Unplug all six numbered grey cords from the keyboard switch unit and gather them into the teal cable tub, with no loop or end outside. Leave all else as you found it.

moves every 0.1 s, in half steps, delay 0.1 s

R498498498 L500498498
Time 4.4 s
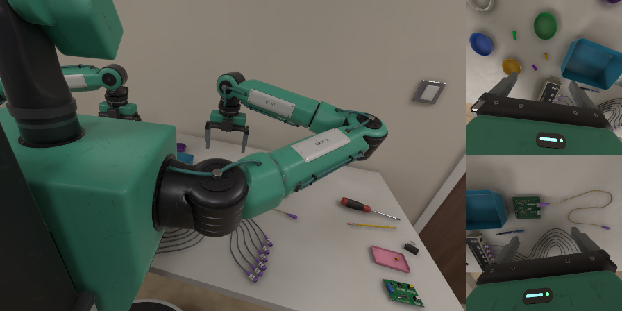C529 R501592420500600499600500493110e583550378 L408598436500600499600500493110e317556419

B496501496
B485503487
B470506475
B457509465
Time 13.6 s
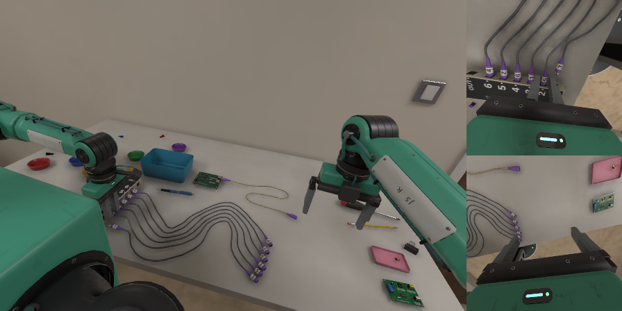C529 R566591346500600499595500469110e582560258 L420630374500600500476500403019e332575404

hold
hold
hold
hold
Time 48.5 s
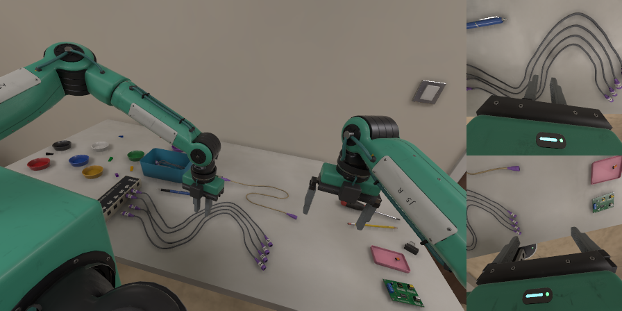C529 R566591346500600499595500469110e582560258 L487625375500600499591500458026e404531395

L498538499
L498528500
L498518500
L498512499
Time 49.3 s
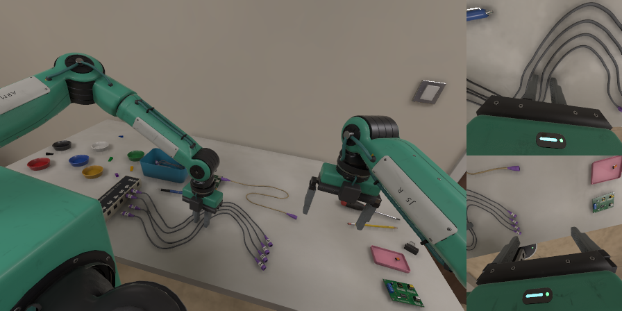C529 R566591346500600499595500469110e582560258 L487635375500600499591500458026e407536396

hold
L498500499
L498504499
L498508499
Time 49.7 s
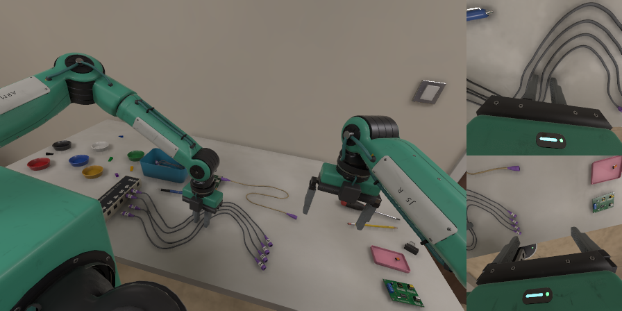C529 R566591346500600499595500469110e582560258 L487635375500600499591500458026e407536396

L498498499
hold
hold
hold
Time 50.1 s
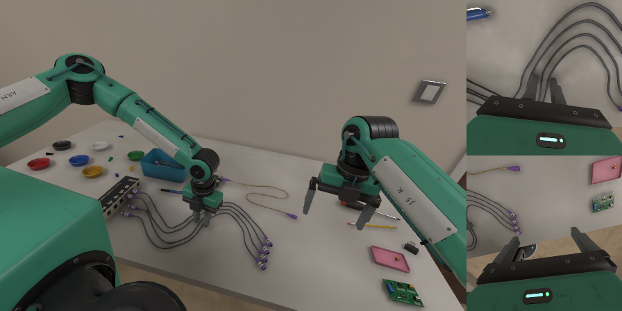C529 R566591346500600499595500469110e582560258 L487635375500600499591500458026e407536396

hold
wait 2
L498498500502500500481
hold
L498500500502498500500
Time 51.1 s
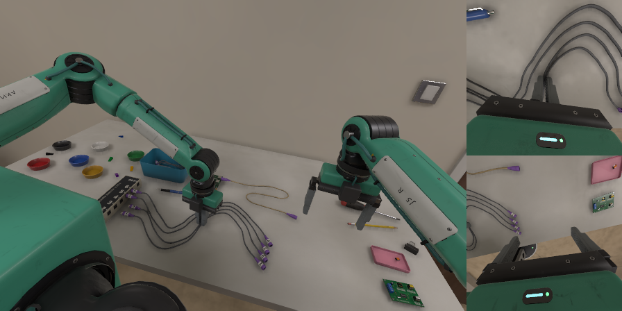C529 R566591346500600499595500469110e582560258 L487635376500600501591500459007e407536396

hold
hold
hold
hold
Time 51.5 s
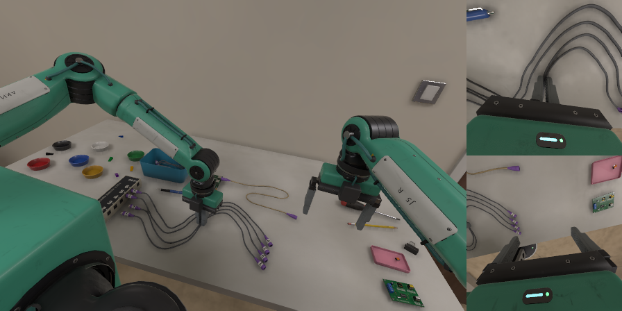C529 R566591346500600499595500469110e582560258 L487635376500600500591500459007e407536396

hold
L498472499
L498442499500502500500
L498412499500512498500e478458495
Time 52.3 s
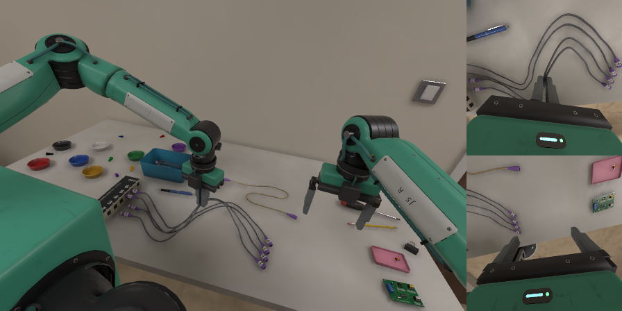C529 R566591346500600499595500469110e582560258 L486612375500600500584500446007e400526395

L498384499500538502500
L496384499500538502500
L495386497500540500500e489470486
L498388499500540500500e492470485
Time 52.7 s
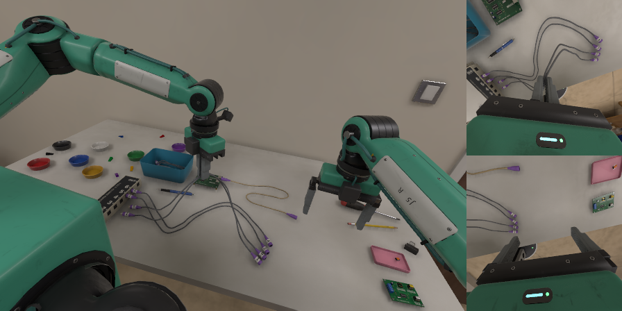C529 R566591346500600499595500469110e582560258 L486587375500600500565500424007e395517392

L497394497502538500500e498474484
L495412497500538500500e501482487
L496424501500538500500
L493436506500538500500
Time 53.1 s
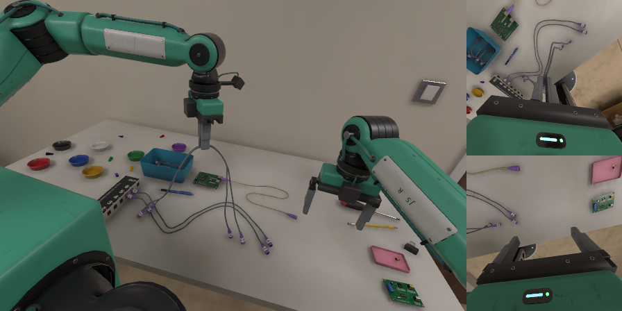C529 R566591346500600499595500469110e582560258 L486565375501600500540500408007e393511389

L488442509502538501500
L479440517502538501500
L475432526500538500500e487490499
L467418536500538500500e483486496
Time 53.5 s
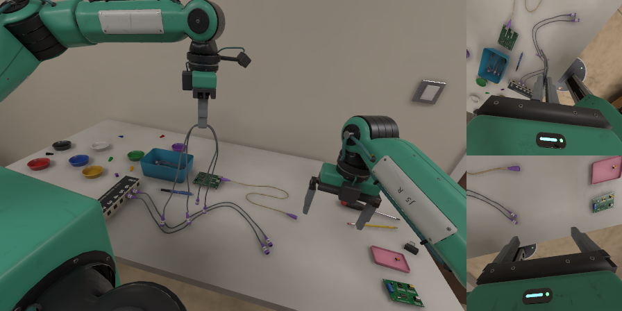C529 R566591346500600499595500469110e582560258 L484552378500600501512501401007e392510388

L461410542500538500500e483484496
L454410550500538500500e477476489
L448420559502538501500e472468484
L440444567502538501500e462472486
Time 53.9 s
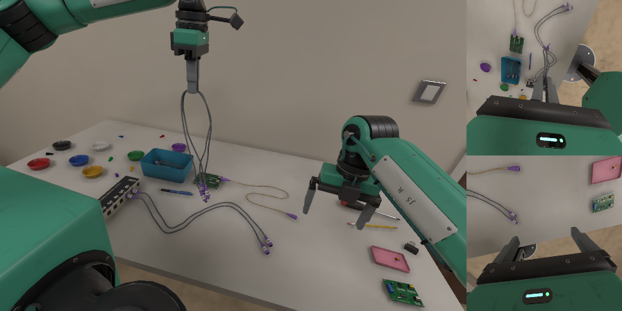C529 R566591346500600499595500469110e582560258 L477534387501600500483500401007e387506387

L436470577502540500500e455486500
L431488582502540500500e452496507
L429496584500538500500e456506512
L429498584500538502500e460506511
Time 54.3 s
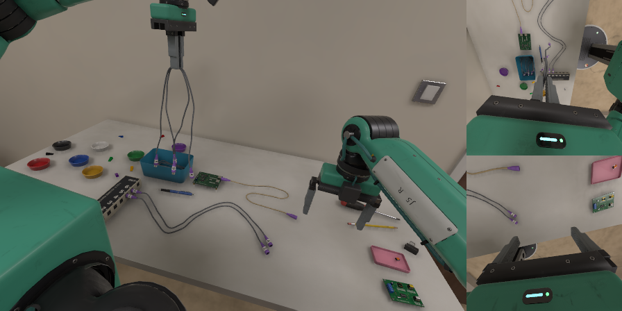C529 R566591346500600499595500469110e582560258 L464526403501600500456501410007e377502386

L433500581502540501500e465506508
L438498576502540500500e470510511
L440498569502538500500e478510509
L447498562502538501500e484504504
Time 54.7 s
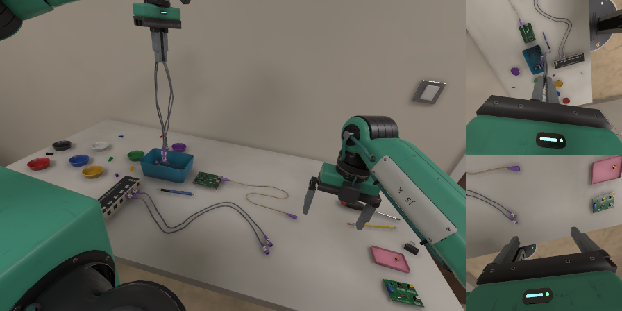C529 R566591346500600499595500469110e582560258 L450526421501600500432500427007e368503388

L453498554502540501500e489506505
L461502544502540500500e490512511
L465506537500538500500
L472508529500538500500
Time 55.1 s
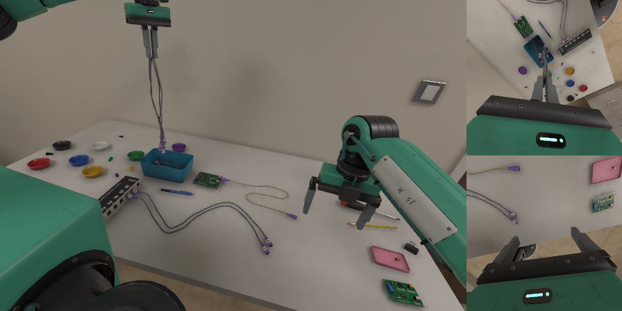C529 R566591346500600499595500469110e582560258 L440526433500600500413501450007e364505390

L482508521502538500500
L488508511502538501500e499506504
L492506502500536502500e501492494
L496502499500524500500e503490493
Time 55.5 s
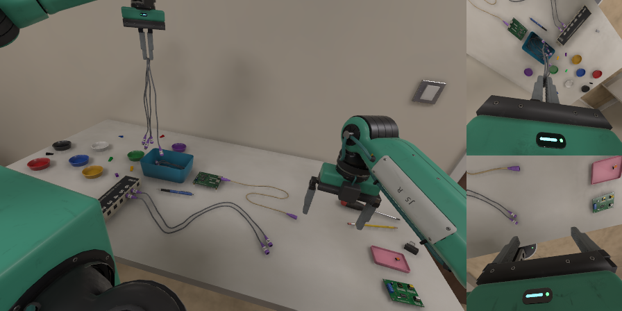C529 R566591346500600499595500469110e582560258 L436528438500600500403500477007e362507392

hold
hold
hold
hold
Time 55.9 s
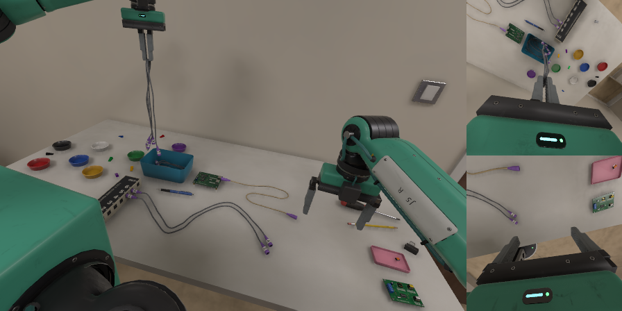C529 R566591346500600499595500469110e582560258 L436529438500600500401500487007e362506391

hold
hold
hold
hold
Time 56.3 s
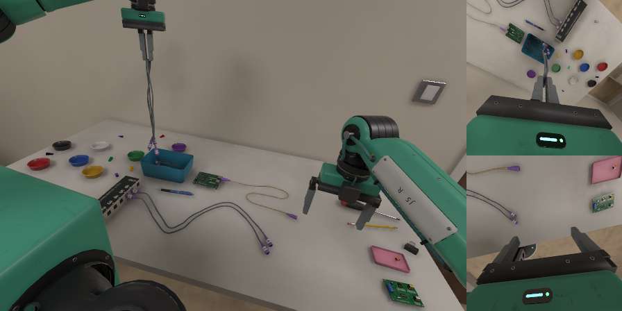C529 R566591346500600499595500469110e582560258 L436529438500600500401500487007e362506391

hold
hold
hold
hold
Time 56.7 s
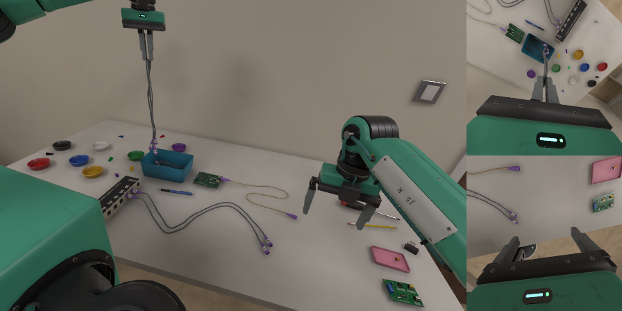C529 R566591346500600499595500469110e582560258 L436529438500600500401500487007e362506391

hold
hold
hold
hold
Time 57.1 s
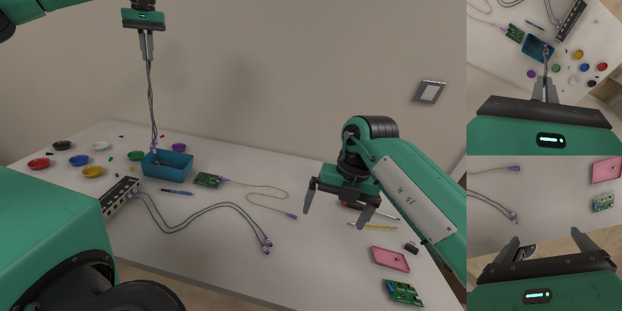C529 R566591346500600499595500469110e582560258 L436529438500600500401500487007e362506391

hold
hold
hold
hold
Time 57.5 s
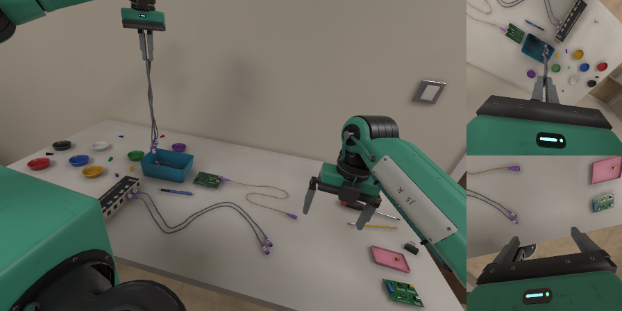C529 R566591346500600499595500469110e582560258 L436529438500600500401500487007e362506391

hold
hold
hold
hold
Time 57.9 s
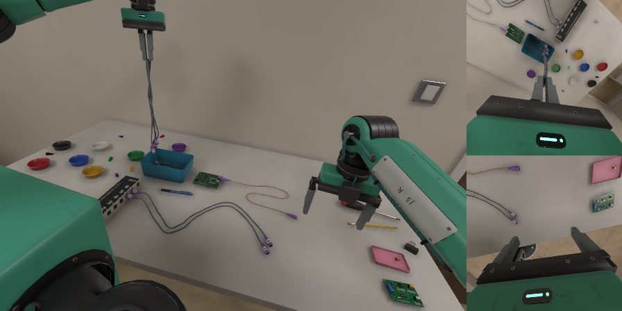C529 R566591346500600499595500469110e582560258 L436529438500600500401500487007e362506391

hold
hold
hold
hold
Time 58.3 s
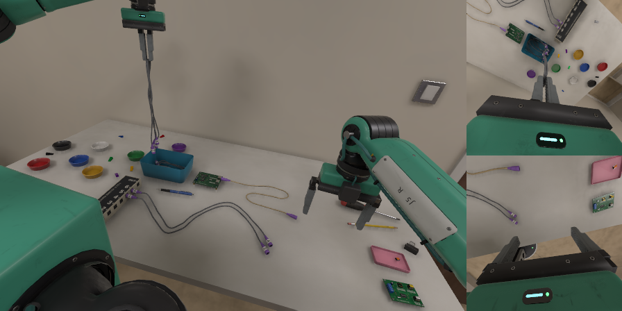C529 R566591346500600499595500469110e582560258 L436529438500600500401500487007e362506391

hold
hold
hold
hold
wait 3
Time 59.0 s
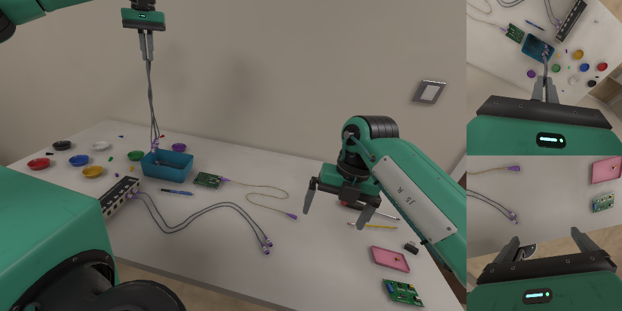C529 R566591346500600499595500469110e582560258 L436529438500600500401500487007e362506391

hold
hold
hold
hold
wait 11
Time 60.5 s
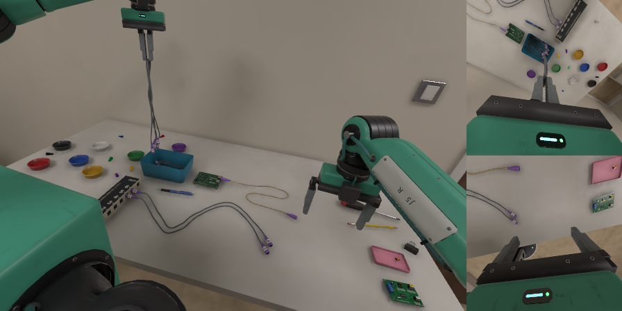C529 R566591346500600499595500469110e582560258 L436529438500600500401500487007e362506391

hold
hold
hold
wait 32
L486544501505500495500
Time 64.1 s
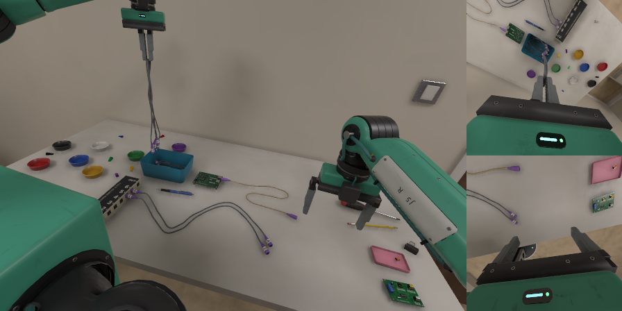C529 R566591346500600499595500469110e582560258 L436529438500600500401500487007e362506391

L470584505514502489500
L436570515527506475500e366540505
L419534513535510465500e341540486
L447530473509510467500e381546491
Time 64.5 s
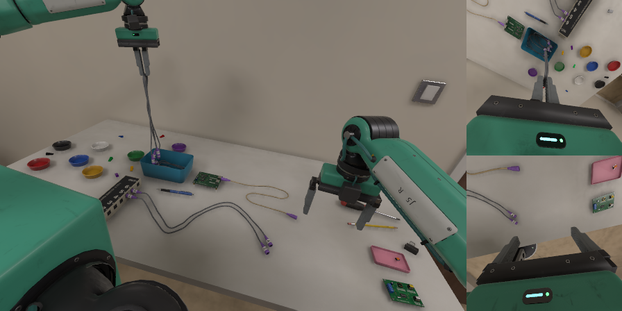C529 R566592346500600499595500469110e582560258 L430541440509599511401510489007e344512392

L496548429474512475500e442550507
L538560407449510485500e495544522
L557562400440508491500e526542531
L566562406439506494500e544542537
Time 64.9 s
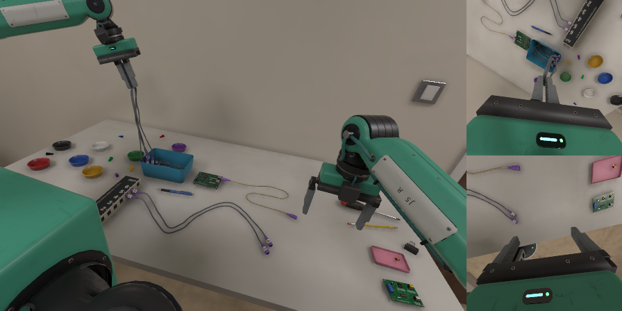C529 R566591346500600499595500469110e582560257 L426551428529596499404529493007e328521392

L574562419445504494500e557544540
L585564443458500495500e566542538
L596566463470494497500e574540534
L603568474481488496500e577538529
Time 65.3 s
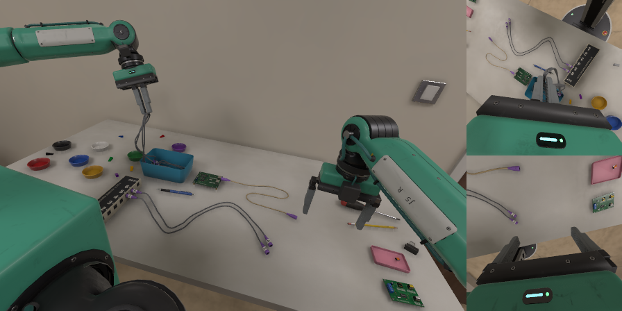C529 R566591346500600499595500469110e582560258 L442564412532587463405528485007e338530400

L602566478486484495500e569536523
L593570485488476493500e558536519
L580574500488466493500e542534515
L550564546490456494500e519532510
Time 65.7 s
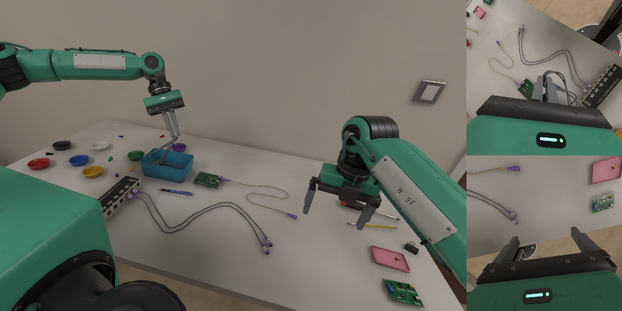C529 R566591346500600499595500469110e582560258 L464580408540581457409528470007e353537405

L520550594495450495500e497530507
L499534621497450497500e495524505
L493524629499450496500e499516504
L491522627500446498500e500510502
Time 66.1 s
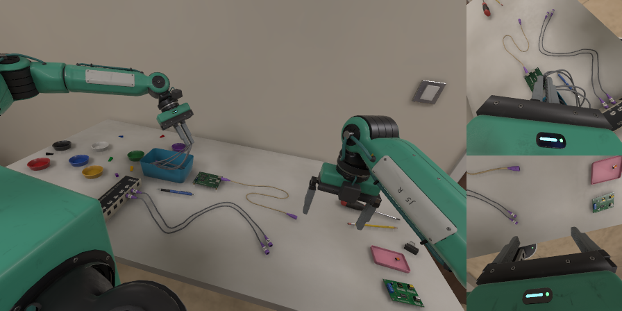C529 R566591346500600499595500469110e582560258 L471591424555577468425529440007e354543407

L483524619500442498500e494504499
L465526588501438498500e472488494
L445528556502434500500e451464485
L421532531504434501500e443442476
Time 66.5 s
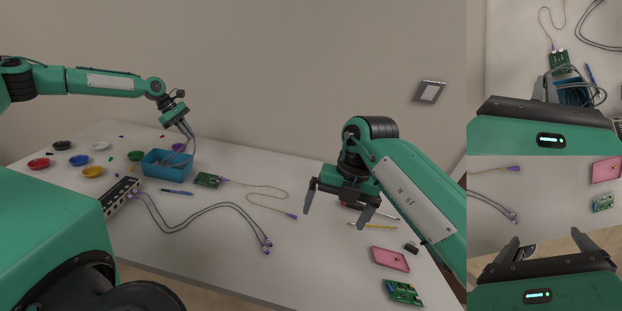C529 R566591346500600499595500469110e582560257 L468597448564577493456528415007e351543406

L405534514505436505500e448430469
L402532504502436510500e469416462
L409526499501436512500e505400458
L420514490500438516500e528406461
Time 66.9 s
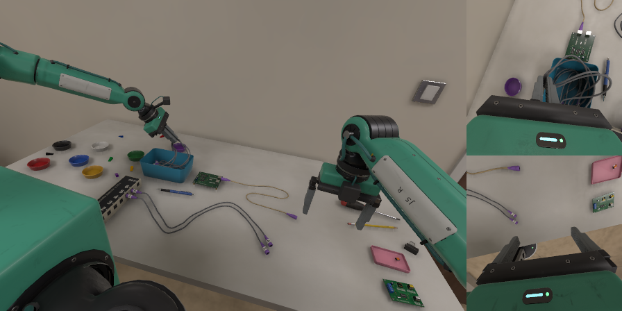C529 R566591346500600499595500469110e582560257 L449605452557579524500530404007e340528400

L434504481498442525500e529440475
L444500472494446536500e527478494
L451496466489450542500e530504507
L458496461484454545500e539518518
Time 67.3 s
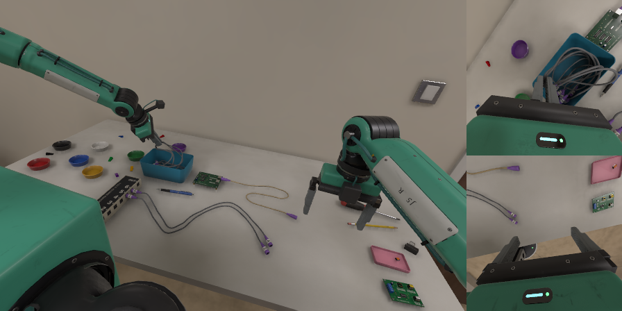C529 R566591346500600499595500469110e582560257 L435607448527587542534532412007e344514394

L463496457478458546500e545532526
L468496458475456543500e550544531
L472496461472454539500e559534523
L481498472472448529500e567522515
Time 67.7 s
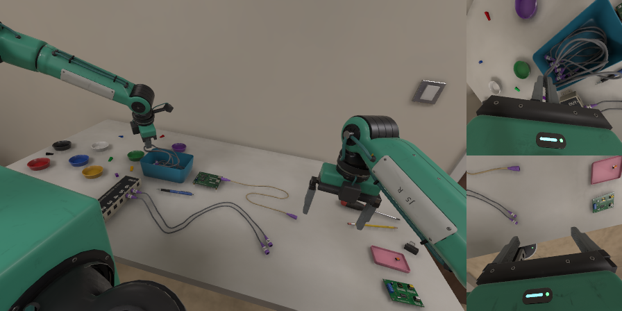C529 R566591346500600499595500469110e582560258 L427607440486594531552534421007e352519398

L494498483476442520500e565522514
L507502496479440509500e557528515
L515508505482438502500e549536515
L521514511485438497500e542540515
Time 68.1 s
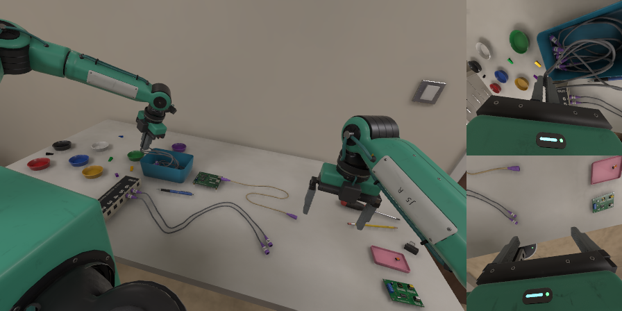C529 R566591346500600499595500469110e582560258 L426607437464593503575530442007e364524401

L526524514488438494500
L524548515492446494500
L519572512495458495500
L512574506497476497500
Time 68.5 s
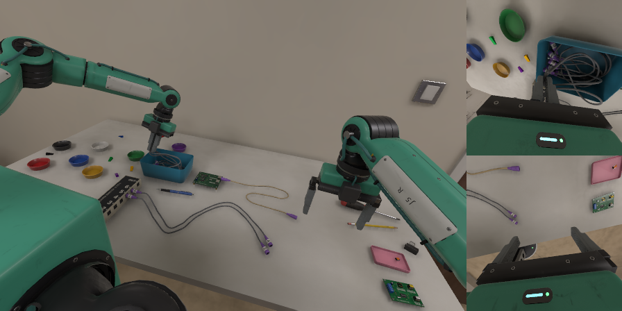C529 R566591346500600499595500469110e582560258 L431613440471593479594524478007e371533404

L502560501e503554514
L498534499e498536509
Le501518504
hold
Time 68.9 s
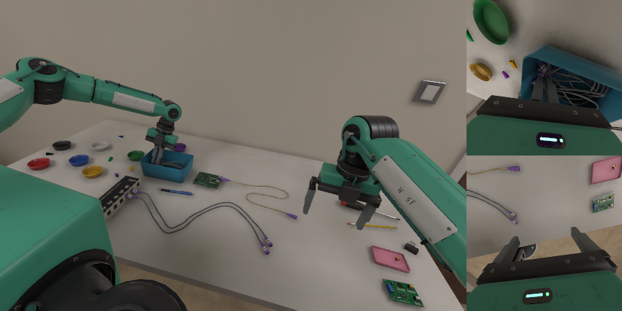C529 R566591346500600499595500469110e582560257 L433626441475593475597523488007e372544407

hold
hold
hold
hold
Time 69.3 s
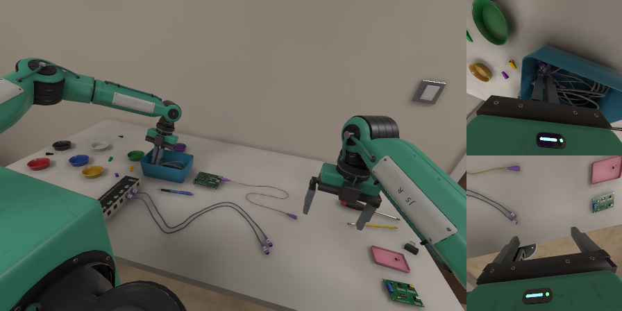C529 R566591346500600499595500469110e582560258 L433626441475594475597523488007e371544407

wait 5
L498496499500500498521
L498492500
L503480503500500500500
L508464506
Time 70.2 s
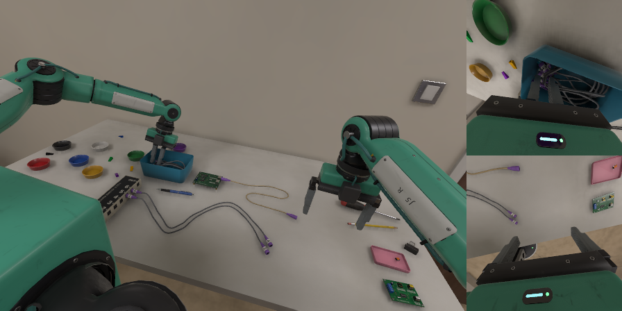C529 R566591346500600499595500469110e582560258 L433625441475594475597522488027e371544407

L513442513500504500500
L516428517500510498500e524476490
L518420514500530492500e522468491
L516424507499548488500
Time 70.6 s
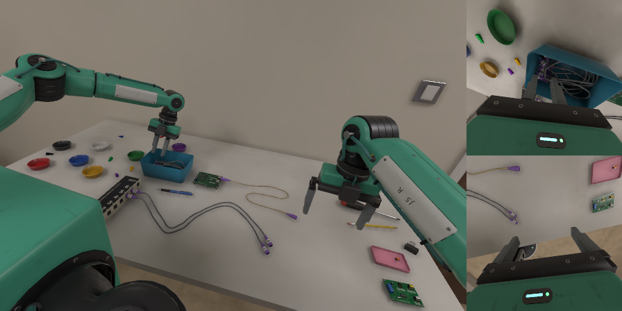C529 R566591346500600499595500469110e582560258 L436614444475594476596522484028e374540406

L507446478499558486500
L496474446499560486500
L488500429501560485500e444478497
L483516426499558486500e446484496
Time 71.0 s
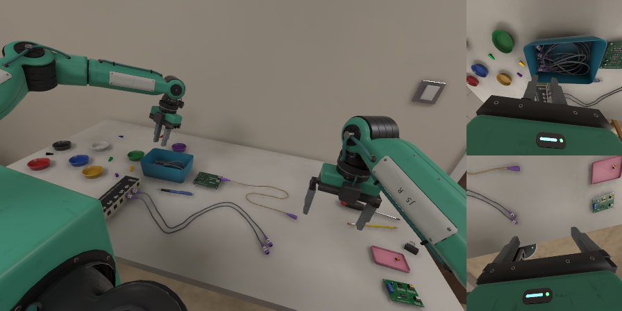C529 R566591346500600499595500469110e582560258 L438603440476596485584513447028e369533404

L484522424499558486500e447498500
L484524424499558486500e449508502
L482526424499558486500e453510501
L484526424499558486500e457512500
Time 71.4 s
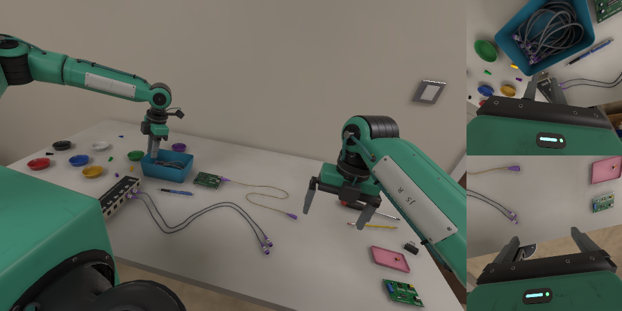C529 R566591346500600499595500469110e582560258 L435608423482598495554505416028e357531404

L484524424499558486500e459514499
L484524422497558488500e461518501
L484524424497558488500e465518500
L485524426499556486500e467520499
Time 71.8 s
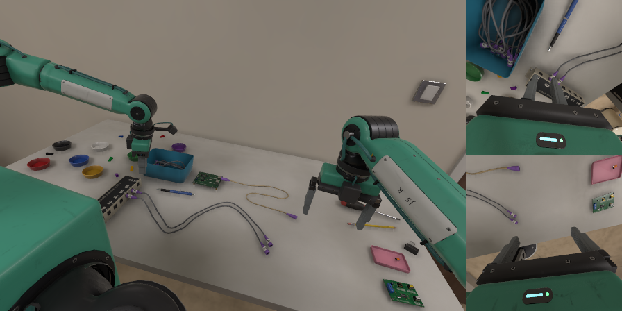C529 R566591346500600499595500469110e582560258 L432613407491600500514501401028e347533403

L487520437499546488500e473518500
L490512455498532492500
L495506477499518496500
hold
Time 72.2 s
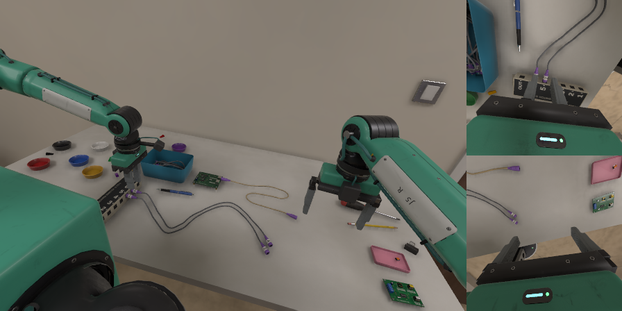C529 R566591346500600499595500469110e582560258 L430618394500600501479501402028e341536403

L498500499
hold
hold
L498498499
L488510501500500500491
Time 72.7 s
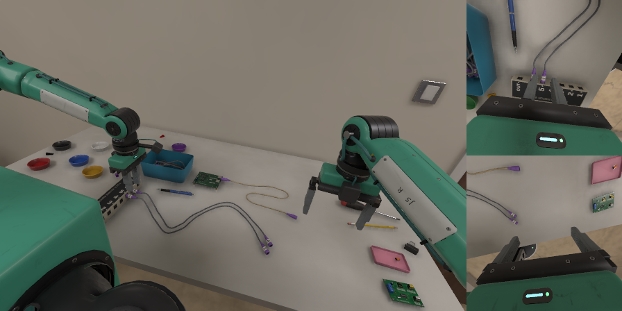C529 R566591346500600499595500469110e582560258 L430618393500600501476501403028e341537403

L474530504
L470542505
L478540503
L490536500
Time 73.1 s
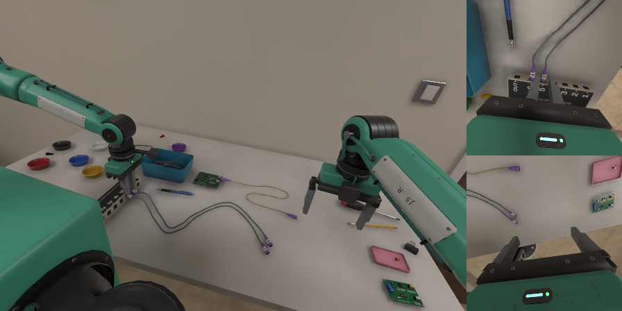C529 R566591346500600499595500469110e582560258 L425625394500600501476501403019e337540403

L496534499
L498530499e512514506
L498524499e509508504
L498514499
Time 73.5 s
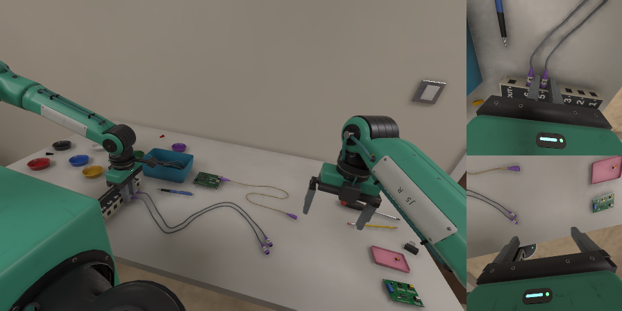C529 R566591346500600499595500469110e582560258 L425632394500600501476501403019e338544404

hold
hold
hold
L498498500500500500481
hold
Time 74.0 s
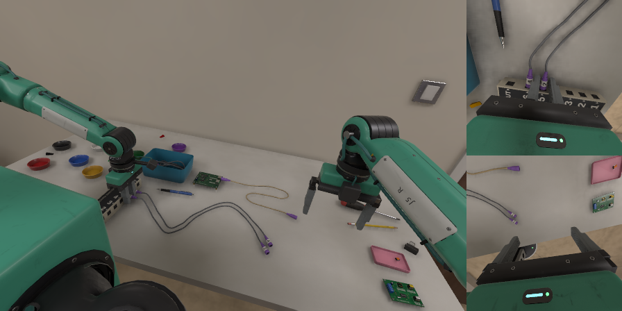C529 R566591346500600499595500469110e582560258 L425633394500600501476501403019e338545404

hold
hold
L501498498
L505498497
L515498494
